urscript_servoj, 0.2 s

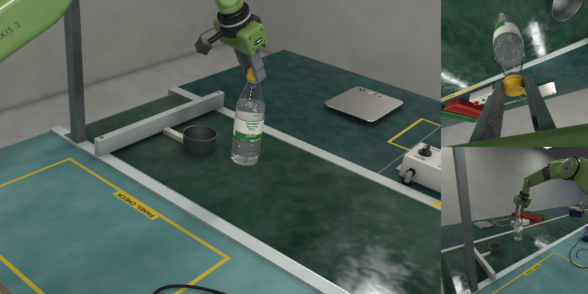R joints -32 54 47 -16 59 -16, 561 353 261, 39 24 -89, -53 85 0, 30. Camera 383 -752 698, 9 87 -48, 100 -6 7
servoj([-0.5636, 0.9512, 0.8266, -0.2852, 1.0374, -0.2733])
rq_move(181)

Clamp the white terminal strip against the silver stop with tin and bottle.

servoj([-0.6470, 0.9542, 0.8103, -0.2779, 1.0513, -0.2849])
rq_move(207)
